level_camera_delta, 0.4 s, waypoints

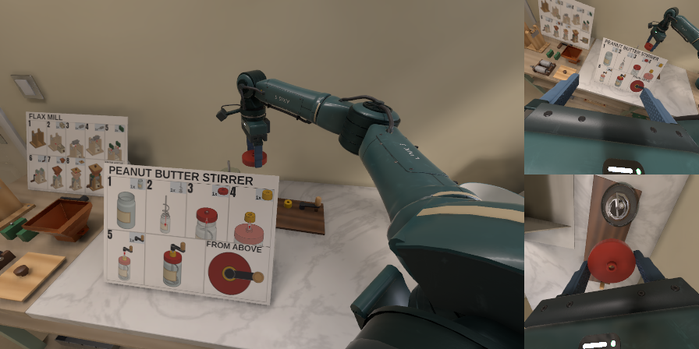R -24 332 577, 1 100 -1, -29 1 96, 76. L -337 79 12, 4 52 85, 100 -2 -4, 110. Base. Head -37 35. Camera 538, 0 57 82, 100 0 0

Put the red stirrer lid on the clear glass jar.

R470493528501470500485 L500500500 B500500500
